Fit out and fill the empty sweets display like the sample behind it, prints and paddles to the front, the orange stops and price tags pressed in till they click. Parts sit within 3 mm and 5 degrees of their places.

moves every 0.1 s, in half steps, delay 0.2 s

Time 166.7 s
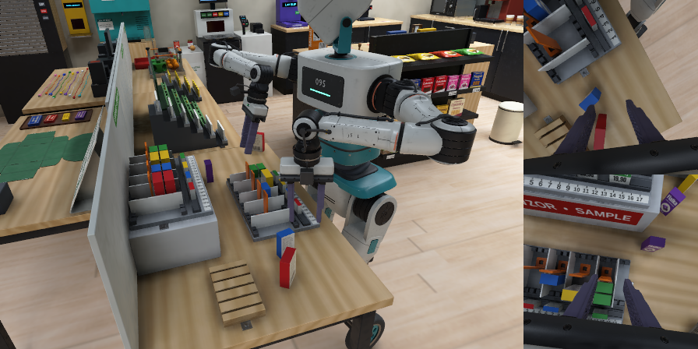C529 R482636543476597491469501595050e460568614 L525645446501600500600499498060e597579423

R446504616 L458538505502450501500
R446506614 L472534503499470502500
R448506610 L490516502499488502500
R460502585
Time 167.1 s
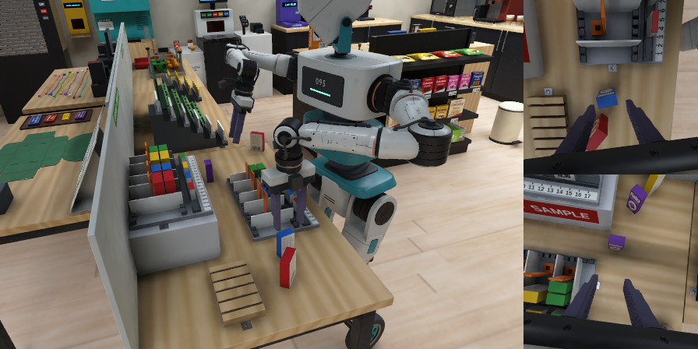C529 R470637569476597491469501595050e474574649 L515651447501600501589499546060e586581424

R482502540 L501500498
L501502498500500500500
R498500499
hold
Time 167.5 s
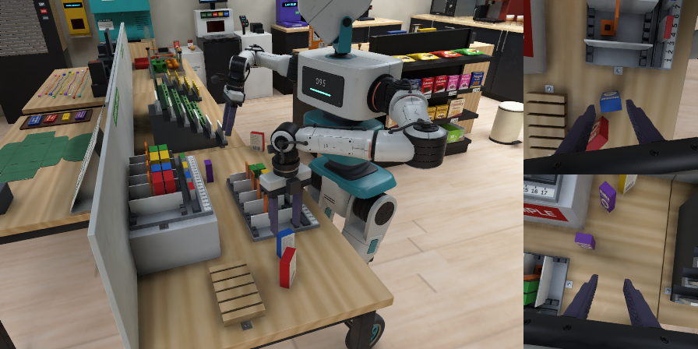C529 R462638586476597491469501595050e491580666 L514653448500600500586500550060e585582424

L500510500e498494499
L500530500e497504501
L500540500
L502538501
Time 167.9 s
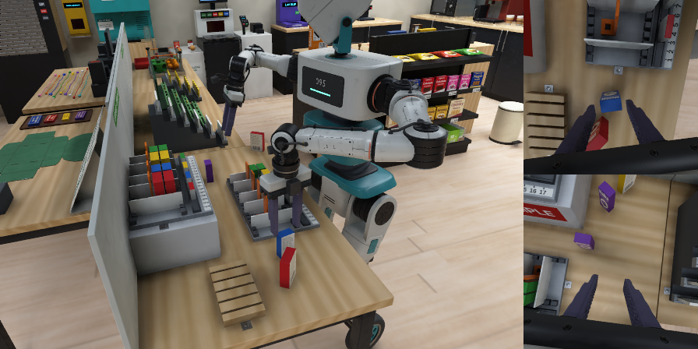C529 R462638586476597492469500595050e490580665 L514654447500600500586500551060e585581424

L500526500500500500481
hold
hold
hold
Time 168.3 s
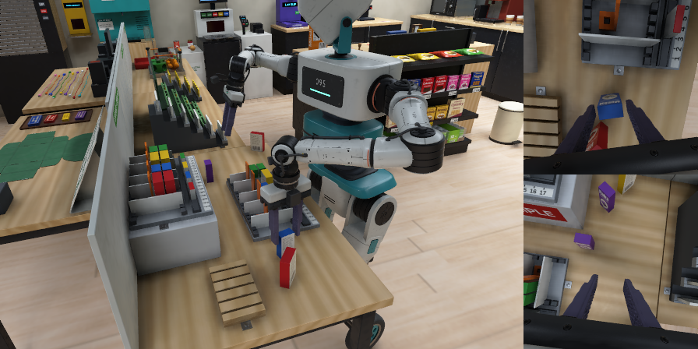C529 R462638586476597492469500595050e490580665 L514661447500600500586500551060e585585424

hold
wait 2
L500500500500500500497
L500482504500504500500
L503452512500510500500
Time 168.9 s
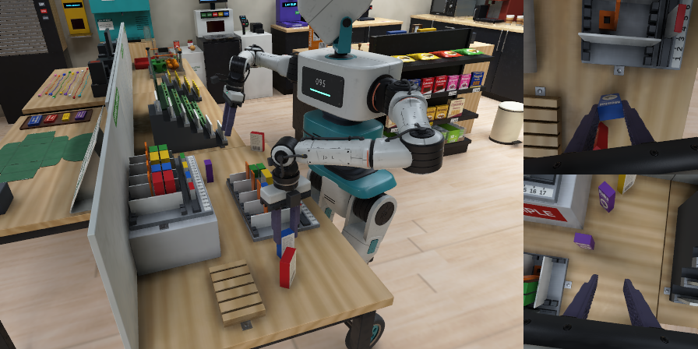C529 R462638586476597492469500595050e490580665 L514662447500600500586500551043e585585424

R500500500 L510432531500526500500
L520430557500552500500
L525444575500570500500e493474501
Re502500501 L527460580500576500500e485478504
